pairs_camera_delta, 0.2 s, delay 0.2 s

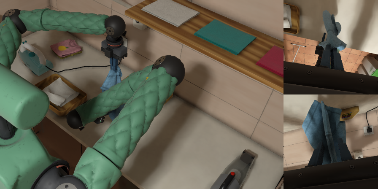R -172 70 1625, 54 -18 82, -78 -48 41, 34. L -125 -123 1484, -8 73 68, 78 46 -41, 4. Base. Camera 1340, 8 -73 -68

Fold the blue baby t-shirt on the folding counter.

R: position x=+8 y=-3 z=+10 rotation rx=+0.2 ry=+0.1 rz=-0.1 | L: position x=+0 y=+0 z=+0 grip=+2 | base forward=+0 left=+0 turn_left=+0.0
